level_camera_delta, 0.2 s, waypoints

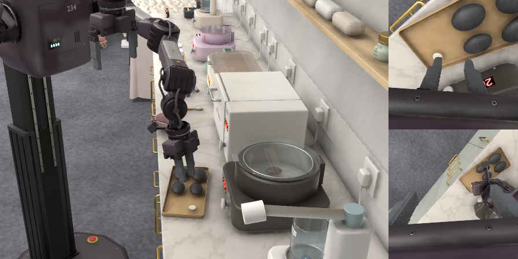R -194 424 1221, 0 100 0, 64 0 77, 110. L -10 776 1231, 18 98 -12, 57 -1 82, 34. Camera 865, 1 45 89, 100 -1 0

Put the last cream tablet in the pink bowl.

R500500501500500500500 L504502488499500500500
